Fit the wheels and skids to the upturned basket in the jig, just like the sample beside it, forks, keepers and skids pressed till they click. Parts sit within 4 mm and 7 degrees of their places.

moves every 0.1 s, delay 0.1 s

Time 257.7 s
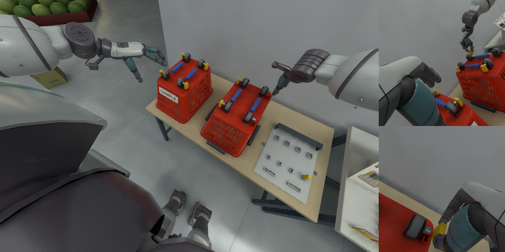C561 R617628374501600502562498578009t522538653i524578655m509556578e649537253 L454600378540591514415542469119t521514652i530370654m506370654e334533286

R498507501500501501500
R496505502500501501500
R495502503
R497502502
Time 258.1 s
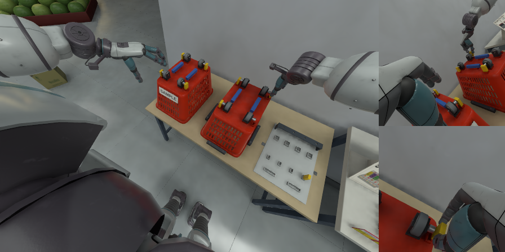C561 R616631374499600501563500577009t522538653i524578655m509556578e648539255 L454600378540591514415542469119t521514652i530370654m506370654e334533286

R499505501
R500507500
R500506500
R501505500
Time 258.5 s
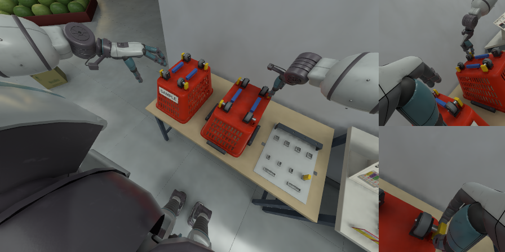C561 R615632375499600501564500577009t522538653i524578655m509556578e648540256 L454600378540591514415542469119t521514652i530370654m506370654e334533286

R500504500
hold
hold
hold
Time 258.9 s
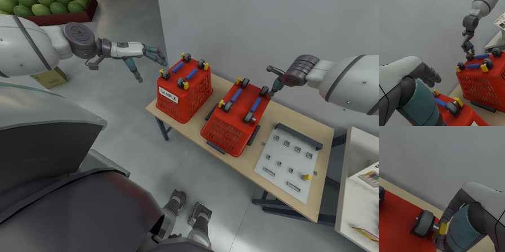C561 R615634375499600501564500577009t522538653i524578655m509556578e648541256 L454600378540591514415542469119t521514652i530370654m506370654e334533286

Rt501507498i501493498
Rt500501500i500499500
Rt500499500i500501500
hold
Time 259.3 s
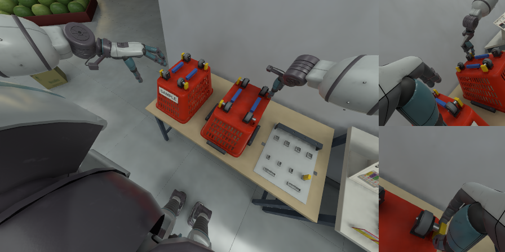C561 R615634375499600501564500577010t522537653i524579655m509556578e648541256 L454600378540591514415542469119t521514652i530370654m506370654e334533286

Rt500499500i500501500
hold
Rt500496500i499504500
hold
Rm500499503
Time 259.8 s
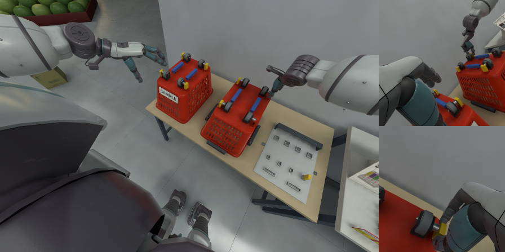C561 R615634375499600501564500577014t522534653i523582655m509556578e648541256 L454600378540591514415542469119t521514652i530370654m506370654e334533286

Rm500499507
R500496500t500499500i500501500m500500507
R500487500m500499505e500490499
R500480500m500500503e501486498
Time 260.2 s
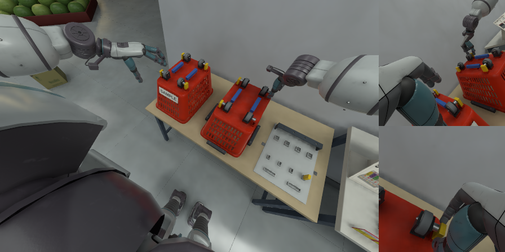C561 R615633375499600501564500577018t522532653i523585655m509555585e648541256 L454600378540591514415542469119t521514652i530370654m506370654e334533286

R500477500m500500503e501487497
R500485499m500500503e501493498
R500490501m500500503
R500499500m500500503
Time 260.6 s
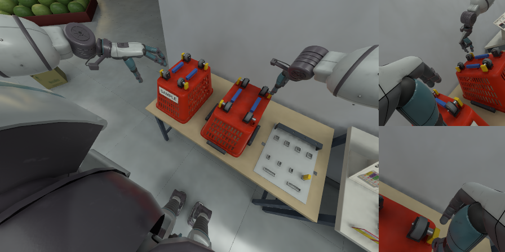C561 R615625375499600501564499577018t522531653i523585655m509555589e648536255 L454600378540591514415542469119t521514652i530370654m506370654e334533286

hold
Rm500500502
R500500500t499503500i500496500
R500502500t500504500i501495500
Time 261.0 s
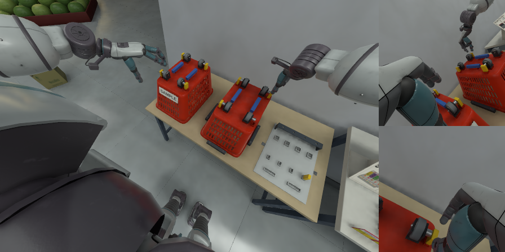C561 R615625375499600501564500577018t522531653i523585655m509555592e648536255 L454600378540591514415542469119t521514652i530370654m506370654e334533286

R500503500t500504500i501495500
R500503500t500504500i501495500
R500503501t500503500i500495500
R500503501t500504500i500495500
